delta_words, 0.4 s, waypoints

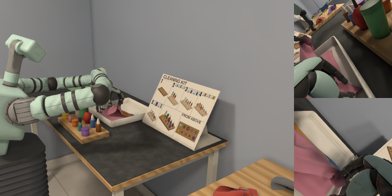R -175 545 1526, -1 100 0, 82 1 57, 36, tips 13 15 104, 18 63 105, 3 64 106. L -286 635 1642, -11 99 -8, -64 -1 77, 10, tips 13 -23 105, 13 -56 106, 5 -37 63. Base. Camera 1461, 0 32 95, 100 0 0

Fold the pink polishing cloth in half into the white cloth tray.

R right 0t500499500i500500500m500500500 L down 4 away 1 close 1t500500500i500500500 B500500500
